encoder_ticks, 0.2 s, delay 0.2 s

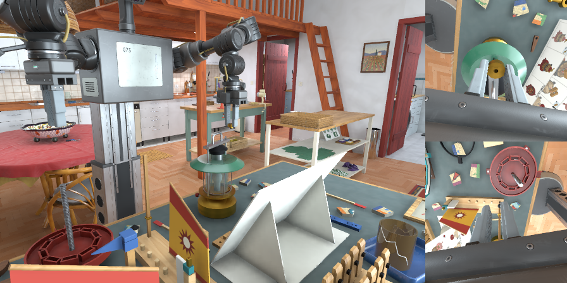R joints 132 56 -133 102 -78 21 34, 478 -448 401, 0 0 -100, -99 -10 0, 15. L joints 109 14 -112 102 -70 14 81, 507 135 319, 0 0 -100, 99 -11 0, 25. Torso joints 901. Base. Camera 1078 -662 490, -62 75 -24, 77 64 0
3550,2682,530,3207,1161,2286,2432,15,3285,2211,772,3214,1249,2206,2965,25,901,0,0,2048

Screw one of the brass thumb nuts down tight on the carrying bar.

3550,2681,531,3207,1161,2287,2434,15,3292,2164,775,3191,1259,2224,3405,19,900,0,0,2048
